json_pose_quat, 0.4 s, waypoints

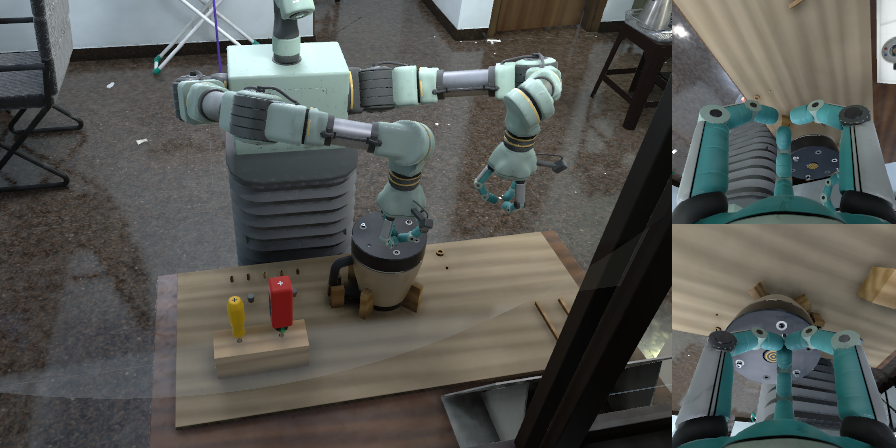R 446 183 237, 0 -1 -100, -24 -97 1, 3, tips 0 -10 132, 9 5 132, -7 5 133. L 404 421 275, 0 0 -100, 99 11 0, 17, tips 0 16 132, 14 -8 132, -15 -9 133. Base. Camera 1312 -103 1046, -75 14 -65, 16 99 3
{"right": {"position": [0.446, 0.183, 0.237], "rotation": [0.003, 0.993, -0.120, -0.002], "gripper": 0.003, "thumb": [0.000, -0.010, 0.132], "index": [0.009, 0.005, 0.132], "middle": [-0.007, 0.005, 0.133]}, "left": {"position": [0.404, 0.421, 0.275], "rotation": [0.001, -0.666, -0.746, 0.001], "gripper": 0.017, "thumb": [0.000, 0.016, 0.132], "index": [0.014, -0.008, 0.132], "middle": [-0.015, -0.009, 0.133]}, "base": [0.000, 0.000, 0.000]}

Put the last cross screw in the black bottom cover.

{"right": {"position": [0.449, 0.186, 0.233], "rotation": [0.001, 0.993, -0.121, 0.001], "gripper": 0.000, "thumb": [0.000, -0.007, 0.131], "index": [0.003, 0.003, 0.128], "middle": [-0.002, 0.003, 0.130]}, "left": {"position": [0.404, 0.420, 0.276], "gripper": 0.016, "index": [0.013, -0.007, 0.132], "middle": [-0.015, -0.009, 0.132]}}
